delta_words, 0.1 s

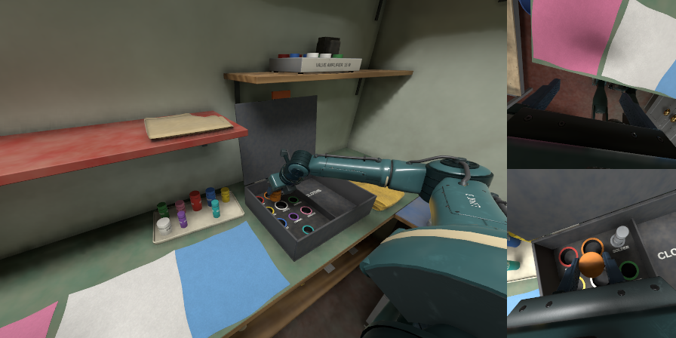R 84 416 563, -24 82 52, 91 0 42, 41. L -390 287 15, 0 100 0, 84 0 55, 110. Base. Head -33 30. Camera 497, 0 50 87, 100 0 0

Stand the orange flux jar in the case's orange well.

R left 1 away 2 close 5 L right 0 E500501
